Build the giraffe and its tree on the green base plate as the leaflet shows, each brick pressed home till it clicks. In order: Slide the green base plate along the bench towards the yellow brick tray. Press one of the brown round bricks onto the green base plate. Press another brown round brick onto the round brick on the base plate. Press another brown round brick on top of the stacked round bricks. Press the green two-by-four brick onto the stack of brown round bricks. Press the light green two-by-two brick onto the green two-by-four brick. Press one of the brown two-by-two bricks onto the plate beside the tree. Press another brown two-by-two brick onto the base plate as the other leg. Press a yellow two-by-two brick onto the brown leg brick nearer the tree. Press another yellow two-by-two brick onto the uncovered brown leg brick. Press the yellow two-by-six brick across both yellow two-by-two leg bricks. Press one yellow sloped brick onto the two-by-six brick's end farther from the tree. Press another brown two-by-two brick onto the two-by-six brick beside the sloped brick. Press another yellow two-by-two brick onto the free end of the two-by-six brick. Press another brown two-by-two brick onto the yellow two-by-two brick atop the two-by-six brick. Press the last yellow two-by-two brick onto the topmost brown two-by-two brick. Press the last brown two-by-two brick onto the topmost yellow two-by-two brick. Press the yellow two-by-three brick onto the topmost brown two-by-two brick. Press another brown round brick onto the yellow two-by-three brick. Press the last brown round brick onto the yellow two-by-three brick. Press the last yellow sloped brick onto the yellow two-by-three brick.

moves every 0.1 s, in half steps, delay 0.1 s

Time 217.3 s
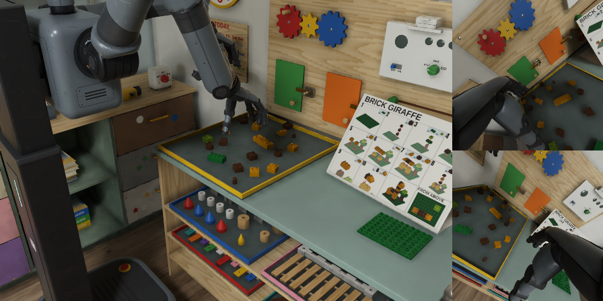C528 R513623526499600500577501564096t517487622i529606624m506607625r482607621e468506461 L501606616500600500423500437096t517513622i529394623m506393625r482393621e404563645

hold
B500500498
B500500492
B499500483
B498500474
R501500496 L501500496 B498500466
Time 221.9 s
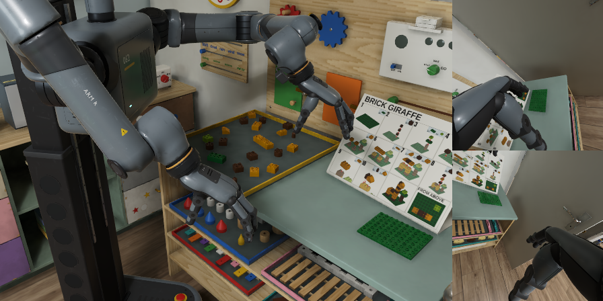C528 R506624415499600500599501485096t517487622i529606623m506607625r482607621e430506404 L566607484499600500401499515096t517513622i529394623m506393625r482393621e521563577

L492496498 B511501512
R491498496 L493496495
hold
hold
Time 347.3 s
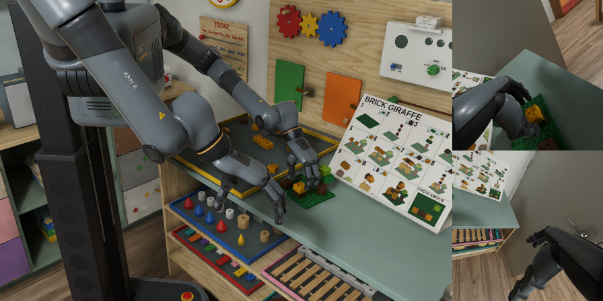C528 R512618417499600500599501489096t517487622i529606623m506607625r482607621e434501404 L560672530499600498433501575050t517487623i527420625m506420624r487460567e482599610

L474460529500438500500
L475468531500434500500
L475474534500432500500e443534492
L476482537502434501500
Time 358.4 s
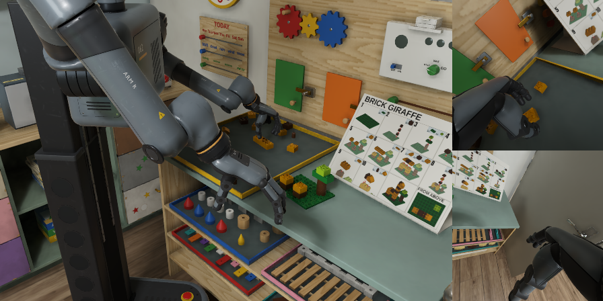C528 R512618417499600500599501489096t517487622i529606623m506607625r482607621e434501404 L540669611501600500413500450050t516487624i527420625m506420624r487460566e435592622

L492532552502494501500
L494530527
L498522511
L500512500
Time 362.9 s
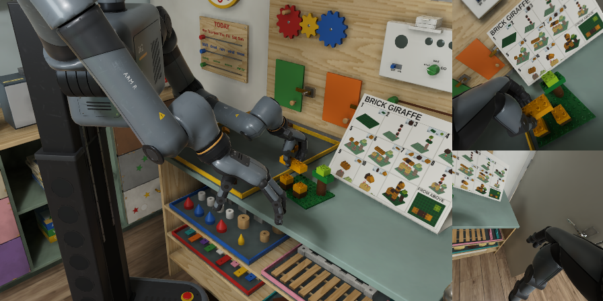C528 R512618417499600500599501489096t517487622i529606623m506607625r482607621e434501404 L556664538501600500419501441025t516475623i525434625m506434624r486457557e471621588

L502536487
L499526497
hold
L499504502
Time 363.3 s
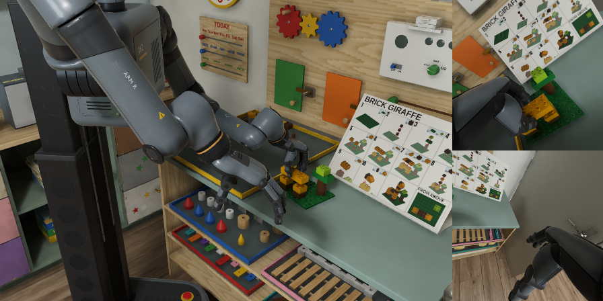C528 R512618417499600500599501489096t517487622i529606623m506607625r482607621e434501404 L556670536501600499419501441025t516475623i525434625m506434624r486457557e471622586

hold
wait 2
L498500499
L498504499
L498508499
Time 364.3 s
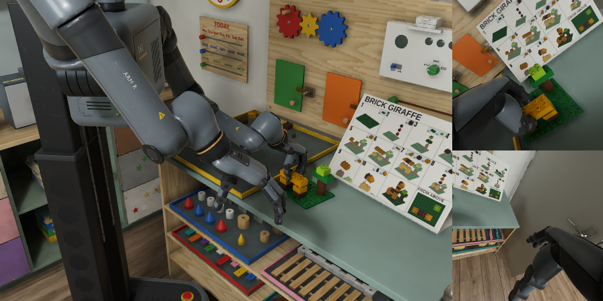C528 R512618417499600500599501489096t517487622i529606623m506607625r482607621e434501404 L556672536502600499419501441025t516475623i525434625m506434624r486457557e471622586

L499514502
L497520501
L497526501502500501500
L497532501
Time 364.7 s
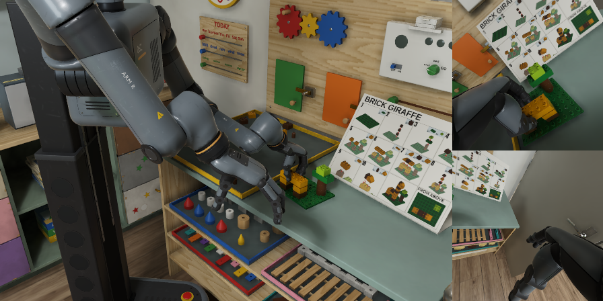C528 R512618417500600500599500489096t517487622i529606623m506607625r482607621e434501404 L556673536503600499419502441025t516475623i525435625m506434624r486457557e470622585

L496536502
L496532502
hold
L496524502
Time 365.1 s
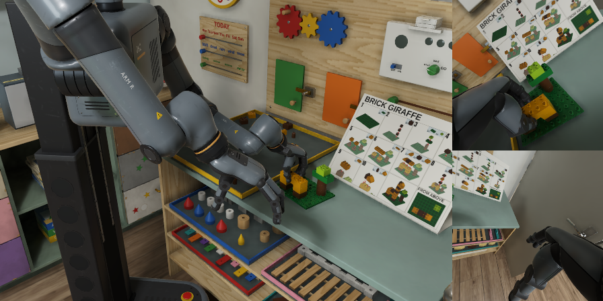C528 R511618417500600500599500489096t517487622i529606623m506607625r482607621e434501404 L556674536504600499419503441025t516476623i525435625m506434624r486457557e470623585

L497518501
L499510502
L499504502e504496505
hold
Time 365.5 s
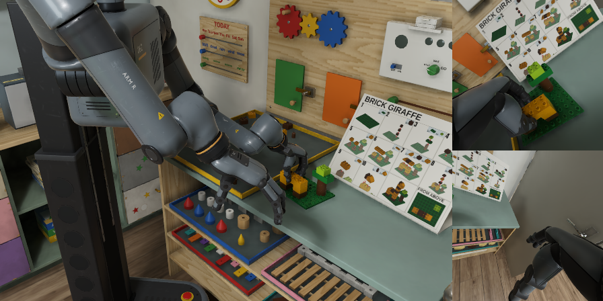C528 R512618417499600500599501489096t517487622i529606623m506607625r482607621e434501404 L556673536502600500419502441025t516476623i525435625m506434624r486457557e471622585

hold
L497502501t504468489i499517494m500514494
L500498500t501489498i500506499m500505499
L500498500t500501500i500499500m500499500
L500498500t500501500
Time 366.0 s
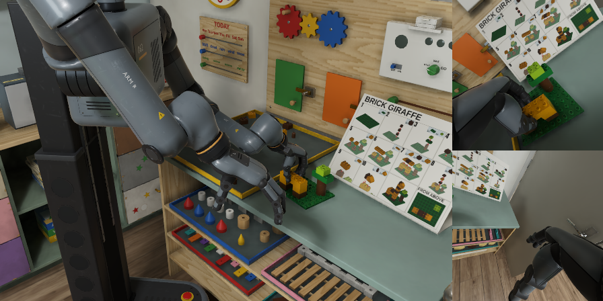C528 R512618417499600500599501489096t517487622i529606623m506607625r482607621e434501404 L556673536502600500419501441027t516477624i525435625m506434624r486457557e471622586

Lt500501500i500498500m500498500
Lt500501500i500498500m500498500
Lt500504500i501494500m500494500r500501501
Lt501509499i501489499m500489500r500501505
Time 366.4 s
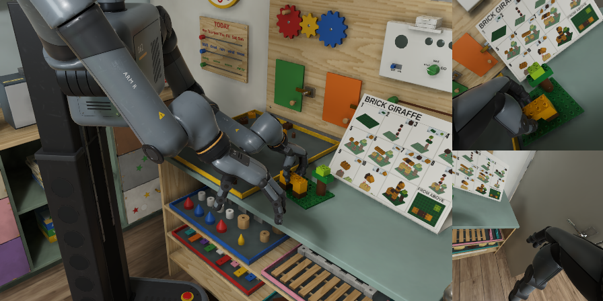C528 R512618417499600500599501489096t517487622i529606623m506607625r482607621e434501404 L556673536502600500419501441033t516480624i526431625m506430624r486457557e471622586

Lt501508500i501489500m500489501
Lt501505500m500493500r500501505
Lr500501505
Lt500499500r500501505
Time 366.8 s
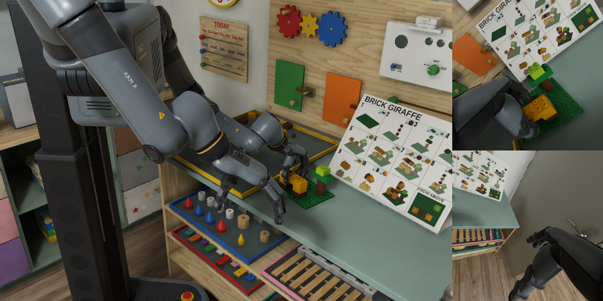C528 R512618417499600500599501489096t517487622i529606623m506607625r482607621e434501404 L556673536502600500419501441051t516488624i527420625m506420624r487459563e471622586

hold
hold
L500484500
L499466504
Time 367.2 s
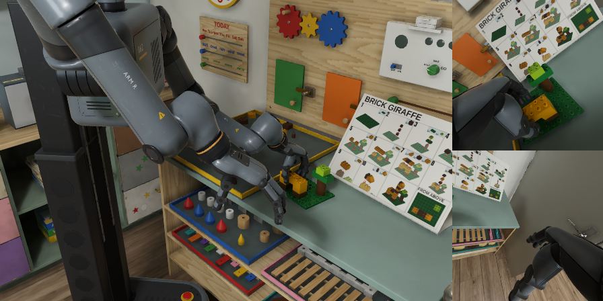C528 R512618417499600500599501489096t517487622i529606623m506607625r482607621e434501404 L556672536502600500419501441050t516486624i527420625m506420624r487460566e471622586

L500452526
L499448552500502500500
L498458587e476476563
L499472616e463466579
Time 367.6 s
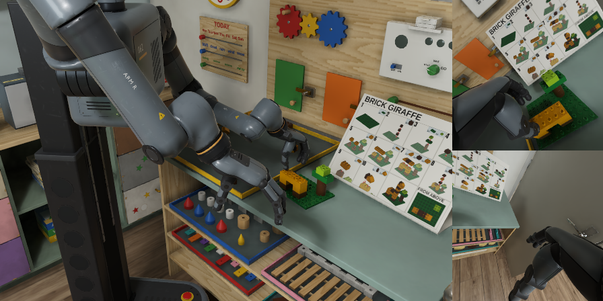C528 R512618417499600500599501489096t517487622i529606623m506607625r482607621e434501404 L556662547502600500418501442050t516486624i527420625m506420624r487460566e468619594

L500484631500502500500
L504494634
L504504634502502501500
L504508634e458452556
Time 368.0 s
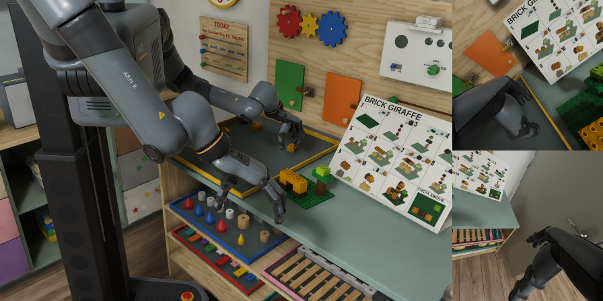C528 R512618417499600500599501489096t517487622i529606623m506607625r482607621e434501404 L556660575501600500418501443050t516486624i527420625m506420624r487460566e458610609

L505510635e465450551
L505512635500502500500e468452541
L505514635500504500500e473456535
L507516633501506498500e481460529
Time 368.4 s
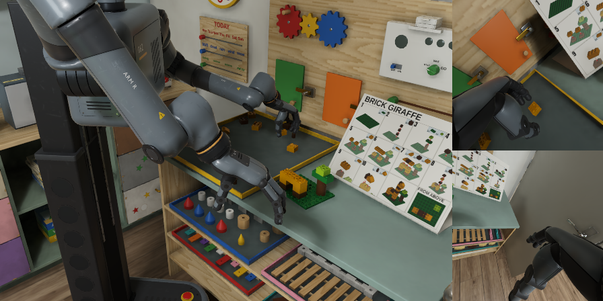C528 R512618417499600500599501489096t517487622i529606623m506607625r482607621e434501404 L558663604501600499417500445050t516486624i527420625m506420624r487460567e451600619

L508518631501508498500e491464525
L507520629500508500500e500466522
L506524616502508501500
L507528600503508499500
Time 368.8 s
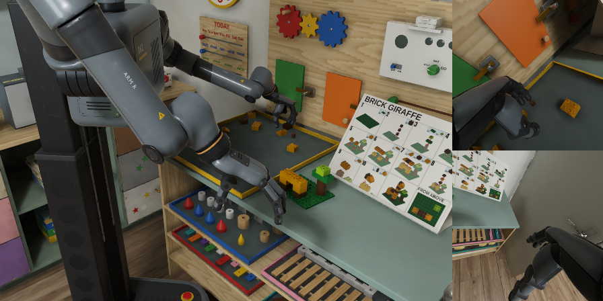C528 R512618417499600500599501489096t517487622i529606623m506607625r482607621e434501404 L559667631500600500413500450050t516486624i527420625m506420624r487460567e451593623

L504534574501508498500
L502536549
L500532526500502500500
L501524510
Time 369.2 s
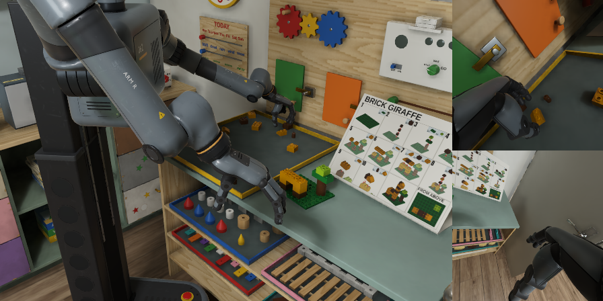C528 R512618417499600500599501489096t517487622i529606623m506607625r482607621e434501404 L560675643501600500411500454050t516486624i527420625m506420624r487460567e454594622

hold
L498504499
hold
hold
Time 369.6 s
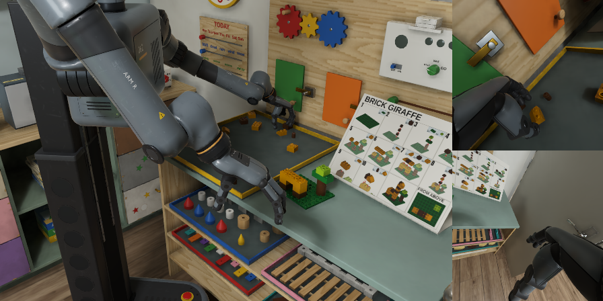C528 R512618417499600500599501489096t517487622i529606623m506607625r482607621e434501404 L560676643501600500411500454050t516486624i527420625m506420624r487460567e455594622

hold
L500514500t500495500i500505500m500505500
L501526498503500499500
L501530498t500495500i499506500
L501528498t500496500i499506500m500504500
